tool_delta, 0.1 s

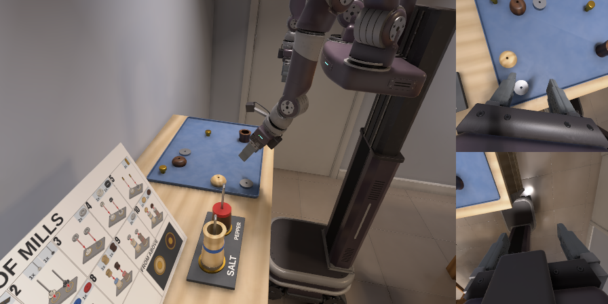R 286 367 1285, 0 100 0, 16 0 99, 94. L 105 472 780, -41 87 28, 57 0 82, 60. Base. Camera 1431, 4 52 85, 100 -8 0

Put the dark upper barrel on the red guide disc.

R500500500500500500500 L520546524491500516505 B500500500
